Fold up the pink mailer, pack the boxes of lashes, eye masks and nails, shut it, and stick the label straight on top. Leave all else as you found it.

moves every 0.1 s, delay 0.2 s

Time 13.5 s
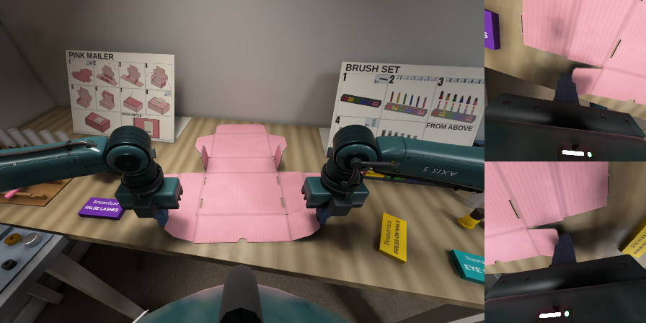C542 R546605314501600501600499500000e615549286 L453606313499600500600501501000e384550287 E500542

R479488499 L521488500e515493515
R479492500 L521491500e514497514
R478496500500500502500 L522495500500500498500e515499513
R478500500500500504500 L522500500500500496500
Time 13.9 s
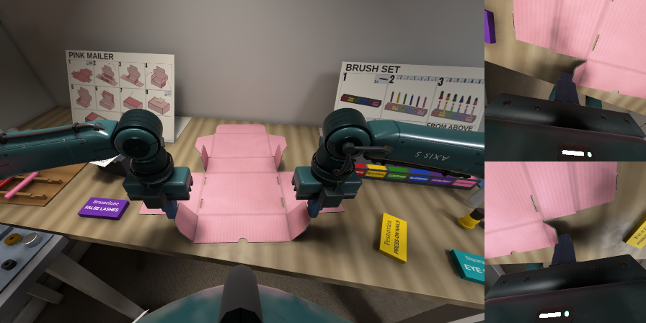C542 R538598314500600500600500501000e610546291 L461599313500600500600500501000e390547292 E500542

R480507499499500507500 L520508500500500493500
R481514499499500509500 L519514500501500491500
R484518500500500508500 L516517500501500492500
R487520500500500507500 L514519500500500492500
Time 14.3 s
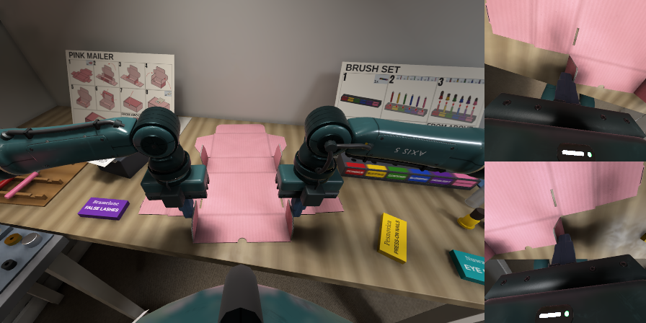C542 R529598314494600500600506501000e605548295 L470599313506600500600494501000e395548296 E500542

R490519499500500507500e503510496 L510520501500500493500
R493517499500500507500 L507518501500500494500
R496511500 L504511500500500496500
R499505500 L501505500
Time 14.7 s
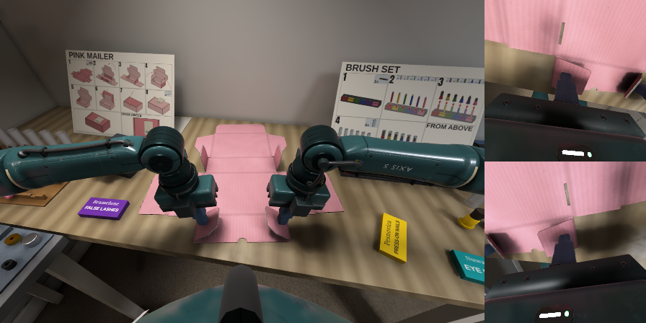C542 R523606314483599500599517501000e605553295 L476607313517599500599483501000e395554295 E500542

R500502500
R500499500 L500500500500501500500
R499488501500500498500 L501494500501508501500
R498476504500500495500 L502487500502515501500
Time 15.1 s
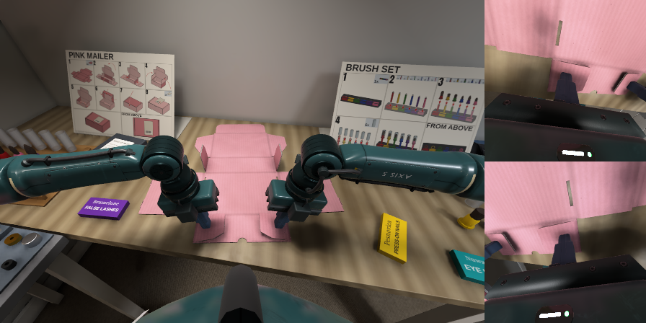C542 R522609314480598500598520501000e605555294 L477610313521598500598479501000e394556294 E500542

R495476512500500493500 L503484500503518501500
R491483520500500493500 L502484500503518502500
R490491526500500494500 L502485499503519502500
R490498528500500495540 L501485500503518502500e504488505
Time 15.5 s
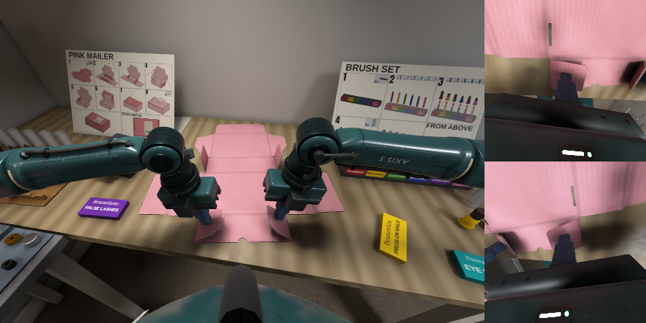C542 R521601316486599500599514501000e601551298 L478606313520598499596481482000e395554296 E500542

R490501530501500496540 L500484500503518502500e503487504
R489502530501500496540 L498484500502518501540
R490505529501500495540 L497485500502518501540
R491509528500500495540 L495486500503518502540
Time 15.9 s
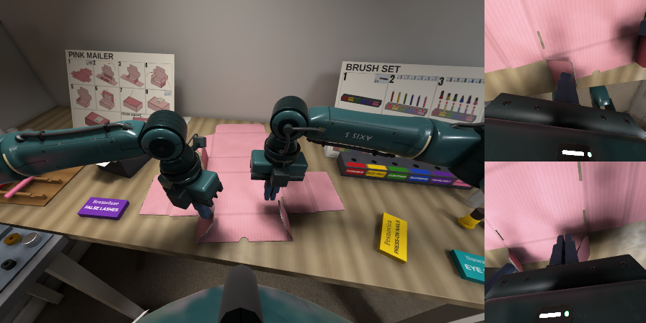C542 R516599328494600500600506501007e591548304 L478598313516599499588485455000e397549298 E500542

R493514523500500497540 L495486499503518502540
R494518517501500499540 L493487499503518502540
R497517512501500500536 L491489499503519501540
R499513506 L489493498503518501540
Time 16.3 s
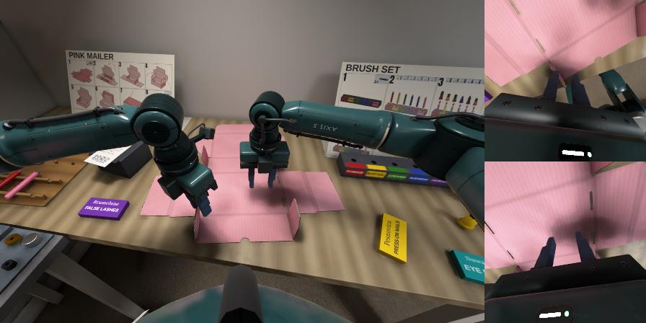C542 R512603340500600499600500501043e580548308 L477592313514599499572489432029e397546298 E500542

R499511502 L488498497503518502540
R499512500 L488503497503518502540
R500512498 L491511498502518502500
R500514497 L495518500501518503500
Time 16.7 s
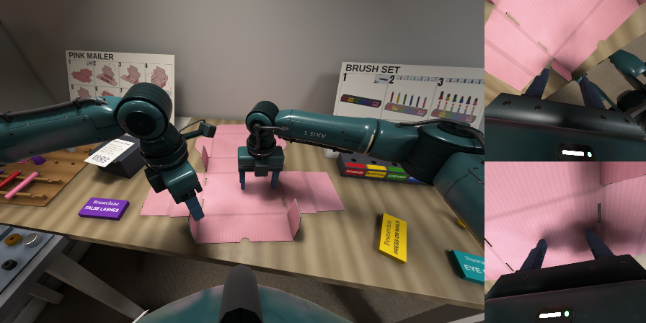C542 R511610343500600500600500501079e578551309 L472589312511599500550494414065e394544296 E500542

R501515497 L498523502501518504500
L499526503501518503500
L500527503501518503500e504506503
L500524503501517503500e504506503
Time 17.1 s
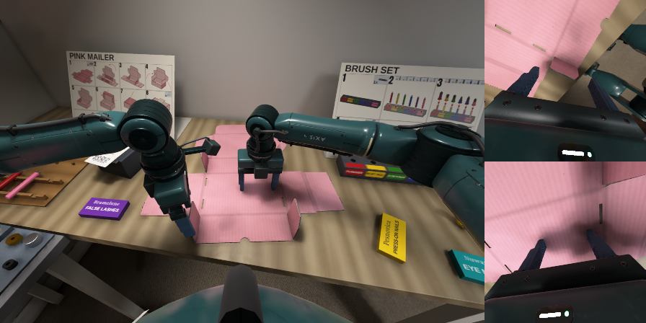C542 R511611344500600501600500501079e578552309 L469596312507600500524498403096e393547296 E500542

L500514502501510502500
hold
hold
hold
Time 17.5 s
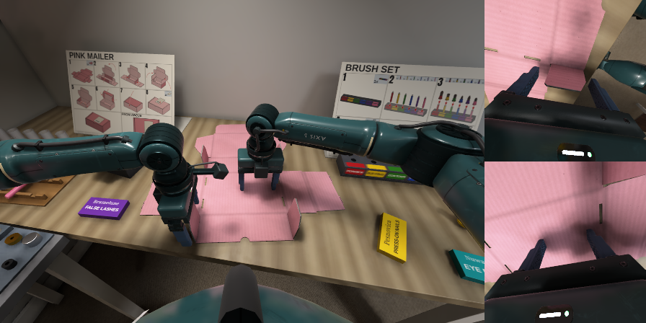C542 R511610344500600501600500501079e578552309 L469605312503600500501500400096e395550297 E500542

L503500508
L505499514500498500500
L504491514
L501483512
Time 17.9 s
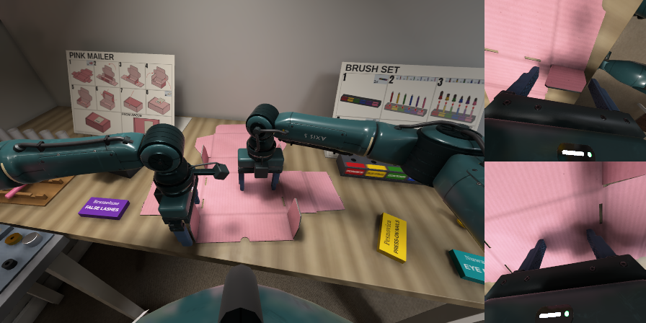C542 R511610344500600501600500501079e578552309 L470605313503600500501500400096e395550297 E500542

L499480514
L499482518
L499484521500500499500
L499487524500500498500
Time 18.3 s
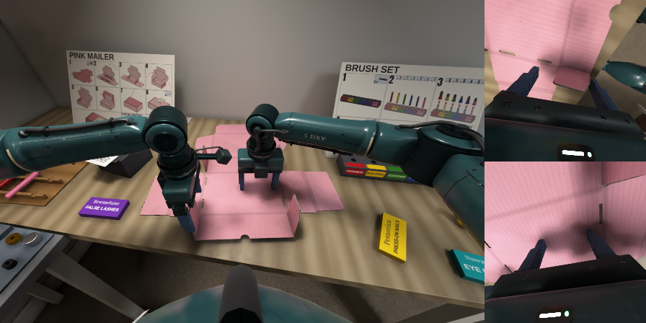C542 R511610344500600501600500501079e578552309 L470599318503600500503500400097e397547299 E500542

L499491525501500498500
L499494526501499498500
L499498527501499497500
L499502527501500496500
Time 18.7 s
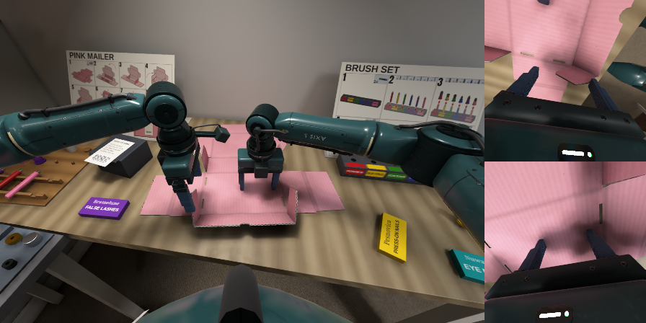C542 R511610344500600501600500501079e578552309 L470593327506600499502499400097e399545300 E500542

L499505525501500495500
L499507522501500495500e500501500
R502509500499499500500 L499510518501500497500e500501500
R503500502499498500500 L499511513501500498500e502505501
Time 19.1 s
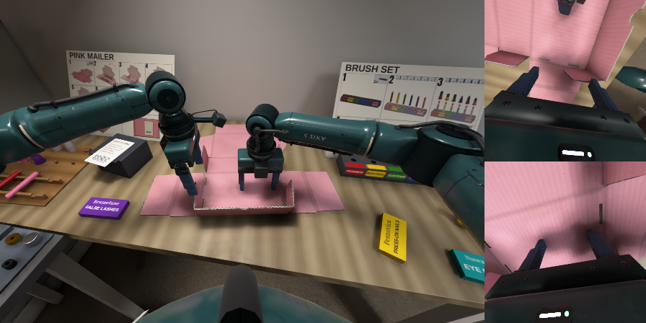C542 R511610344500600501600500501079e578552309 L470593337512599499503499400097e400546301 E500542

R504483498 L500510507
R502466491 L500507502
R501460481
R501465474
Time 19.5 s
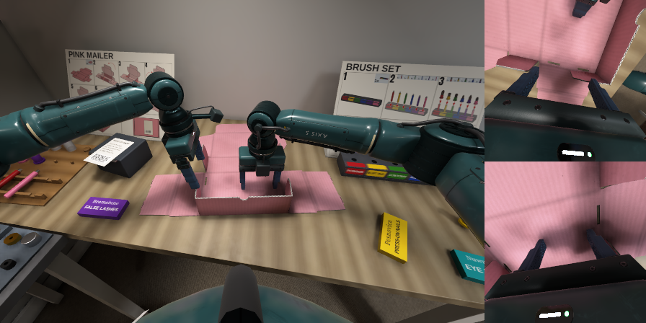C542 R512607343500600500600500502079e579550309 L470594342515599499502499400096e401546300 E500542

R499468469
R495473467 L500506499501499500500
R488491469
R484508474
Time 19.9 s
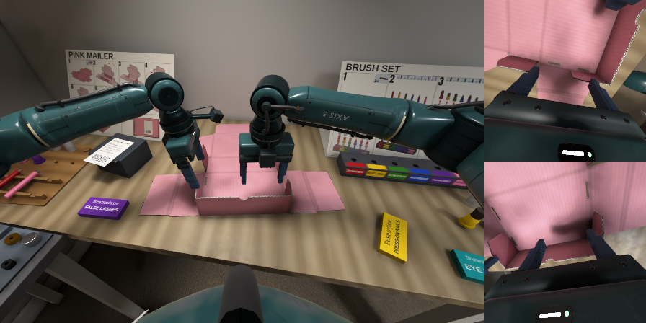C542 R512591332500600501600500503079e583543308 L470594342515599499502499400096e401546301 E500542

R489514484 L500506500
R496513495499500500500
R499515499e500503500
R500516500e499503500 L500503500501500501500
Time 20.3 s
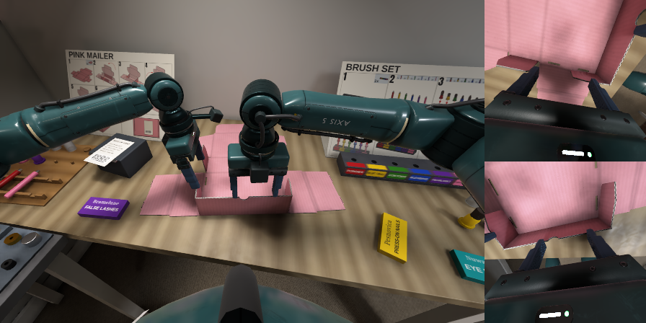C542 R507591322500600501600500503079e581543309 L470594342516599499503499400096e401547301 E500542

R500517500e499507500 L499490507501500505500
L499478517500500509490
L499482531500500508500
L499495542500500506500
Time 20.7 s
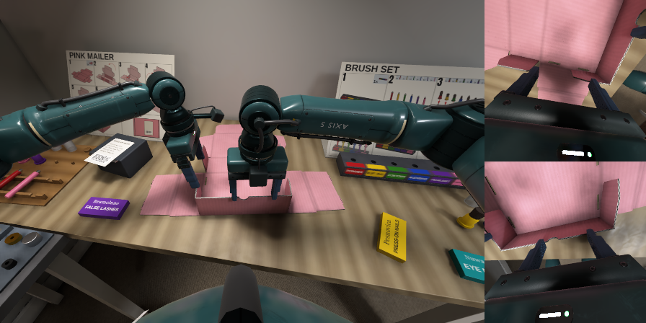C542 R507592322500600501600500503079e581543309 L470593344513599500503500400096e402545302 E500542

L499504546500500505500
L499510543500500505500e534497512
L499525529e522504507
L500538513
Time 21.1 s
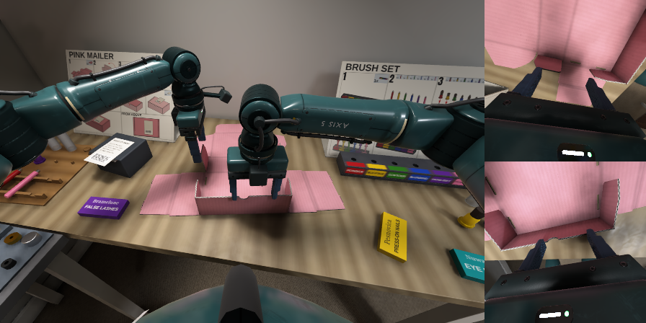C542 R507592322500600501600500503079e581542309 L469588360502600500503500400086e415541309 E500542

L499539505
L500529503
L500516502
L500506501
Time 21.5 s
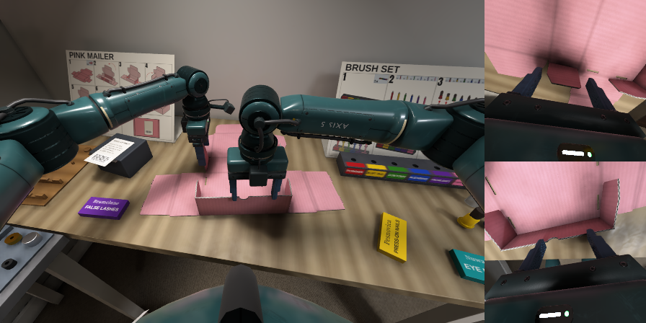C542 R507592322500600501600500502079e581543309 L469601367500600500503500400086e422546310 E500542

hold
hold
hold
hold
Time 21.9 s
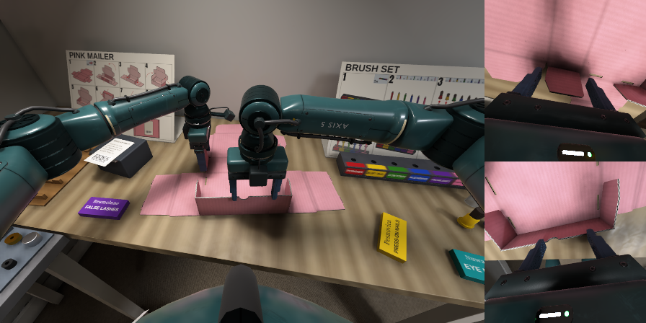C542 R507592322500600501600500502079e581543309 L469605367500600500503500400086e422548310 E500542

L500502502
hold
L500503502
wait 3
L499501495
L499499488
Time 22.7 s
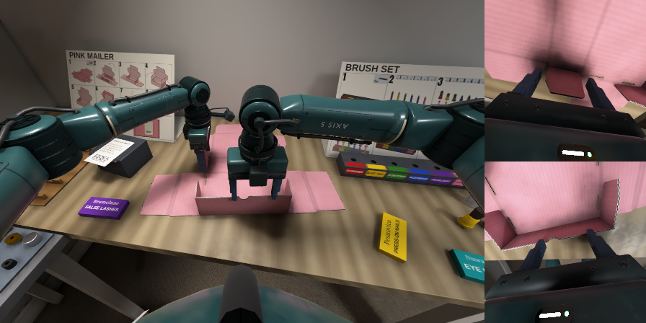C542 R507592322500600501600500502079e581543309 L469605368500600500503500400086e422548310 E500542

L499492488
L500485489
L500483485
L501484482
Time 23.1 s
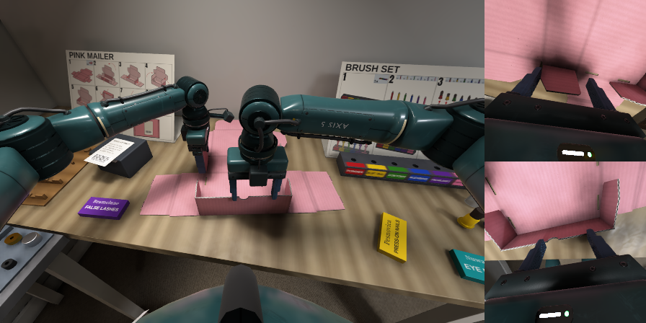C542 R507592322500600501600500503079e581543309 L469603364500600501503501400087e418547309 E500542

L501488479
L501491477497500500493
L500495477e488494495
L500498478497500500489
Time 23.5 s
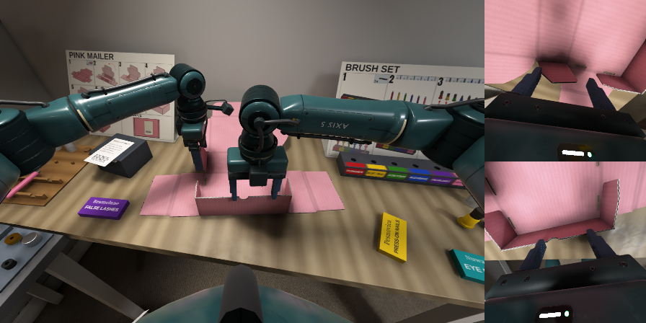C542 R507592322500600501600500503079e581543309 L469595358500600502503502400087e414544308 E500542

L500502478
L501504479497500500495
L501507479
L500509482498500500490
